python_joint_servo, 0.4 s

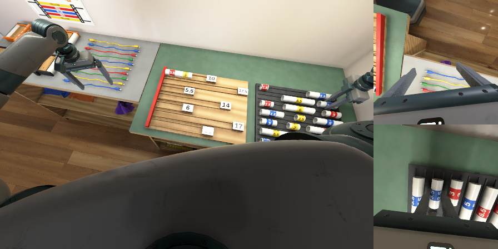R joints 44 81 -86 49 115 -55 -106, 344 -862 834, 0 0 -100, -92 39 0, 32. L joints 62 44 -66 88 70 -92 39, 649 328 948, 0 0 -100, 0 100 0, 128. Torso joints 833. Base. Head -12 68. Camera 111 -14 1533, 37 -8 -93, -21 -98 0
right.servo_j([0.764, 1.409, -1.495, 0.860, 2.000, -0.957, -1.857])
right.gripper.move(0.032)
left.servo_j([1.080, 0.775, -1.158, 1.536, 1.226, -1.609, 0.683])
left.gripper.move(0.128)
torso.move(0.833)
base.move(0.000, 0.000, 0.000)
head.move(-0.210, 1.179)

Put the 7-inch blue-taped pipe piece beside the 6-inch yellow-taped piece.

right.servo_j([0.861, 1.528, -1.447, 1.151, 1.804, -1.026, -1.608])
right.gripper.move(0.022)
left.servo_j([1.080, 0.775, -1.158, 1.535, 1.226, -1.609, 0.682])
head.move(-0.207, 1.179)
